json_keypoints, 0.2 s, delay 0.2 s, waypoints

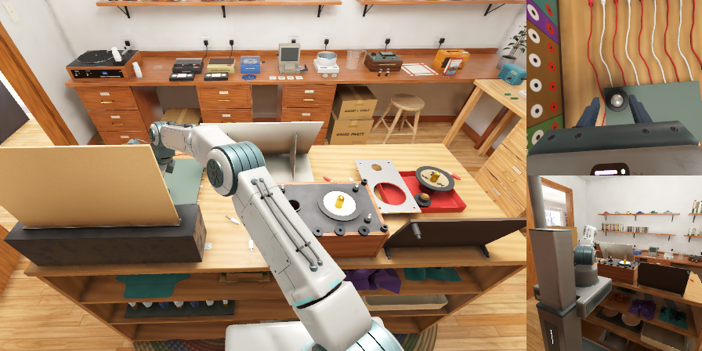R 625 490 98, 2 38 -92, 100 -3 1, 53. Base. Head -3 45. Camera -12 146 737, 71 -4 -70, -5 -100 0
{"arm": {"points": [622.0, 443.5, 208.9, 588.2, 490.5, 97.7, 660.9, 488.6, 98.6]}, "base": [0.0, 0.0, 0.000], "head": [-0.051, 0.786]}

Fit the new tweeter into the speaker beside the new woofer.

{"arm": {"points": [622.7, 443.5, 202.3, 588.9, 490.4, 91.1, 661.6, 488.7, 92.0]}, "base": [0.1, 0.0, 0.001], "head": [-0.047, 0.786]}
